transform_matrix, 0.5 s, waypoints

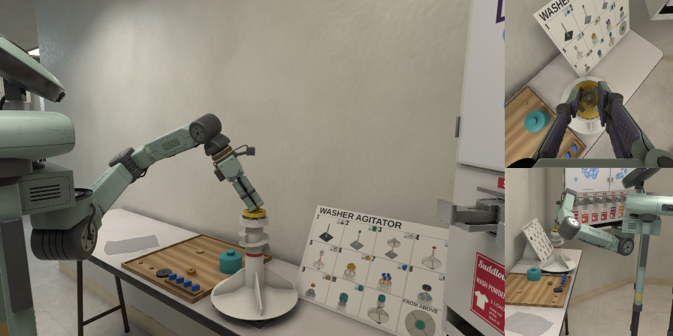R 664 -199 1063, 41 -36 -84, -66 -75 0, 27. Base. Camera 7 -867 1305, 69 71 -16, 72 -70 0
matrix: 0.629 -0.662 0.406 0.664 -0.557 -0.749 -0.358 -0.199 0.542 -0.001 -0.841 1.063; gripper: 0.027
base: 0.000 0.000 0.000

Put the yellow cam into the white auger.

matrix: 0.630 -0.663 0.406 0.663 -0.557 -0.749 -0.358 -0.199 0.541 -0.001 -0.841 1.040; gripper: 0.038
